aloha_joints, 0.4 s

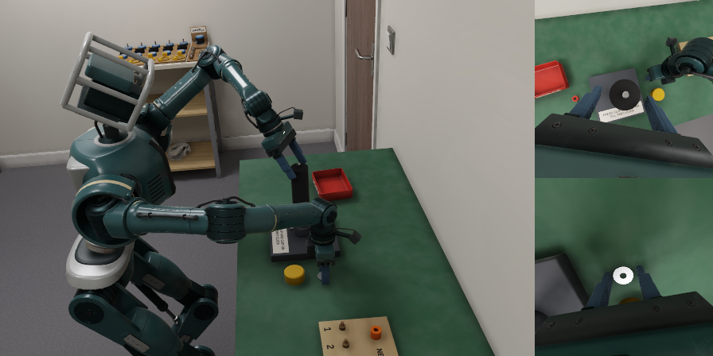R joints 99 23 -122 69 -71 67 -141, 566 -169 12, 0 0 -100, 1 -100 0, 43. L joints 127 21 -110 98 -79 61 -129, 514 11 253, 45 -21 -87, -42 -91 0, 76. Torso joints 322. Base. Camera 463 -1280 1015, -2 85 -52, 100 -2 -8
[2.210, 0.370, -1.928, 1.703, -1.386, 1.058, -2.258, 0.69, 1.721, 0.397, -2.122, 1.203, -1.245, 1.174, -2.453, 0.39, 0.322, 0.000, 0.000, 0.000]

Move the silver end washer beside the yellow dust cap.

[2.174, 0.348, -1.949, 1.689, -1.430, 1.025, -2.241, 0.69, 1.722, 0.397, -2.122, 1.205, -1.246, 1.173, -2.450, 0.40, 0.322, 0.000, 0.000, 0.000]
